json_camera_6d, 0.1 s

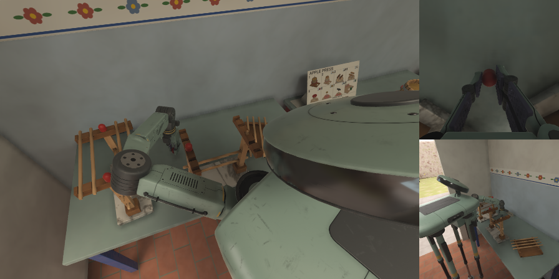R -189 50 997, 0 64 77, 94 27 -22, 24. Base. Camera 1590, 0 -64 -76
{"arm": {"position": [-0.189, 0.050, 0.997], "rotation": [0.347, -0.719, 0.603, 0.938, 0.268, -0.219], "gripper": 0.024}, "base": [0.000, 0.000, 0.000]}

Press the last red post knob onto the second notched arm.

{"arm": {"position": [-0.189, 0.039, 0.983], "rotation": [0.346, -0.718, 0.604, 0.938, 0.267, -0.220], "gripper": 0.015}, "base": [0.000, 0.000, 0.000]}
